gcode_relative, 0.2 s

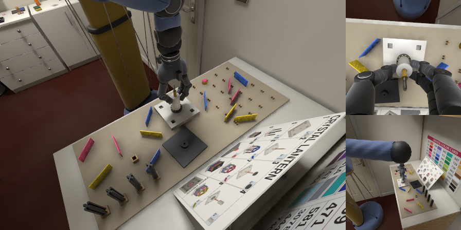R 651 -320 986, 0 1 -100, 33 95 1, 26, tips 0 -25 176, 15 25 178, -15 22 178. Base. Camera 952 -676 1472, -41 45 -79, 80 60 -7

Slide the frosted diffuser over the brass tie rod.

G91 G1 X0.3 Y-0.2 Z-0.1 A0.0 B0.0 C0.0 S29.4
M100 (thumb) 0.0 -15.3 4.3
M100 (index) 0.0 12.7 3.1
M100 (middle) 0.0 12.7 3.1
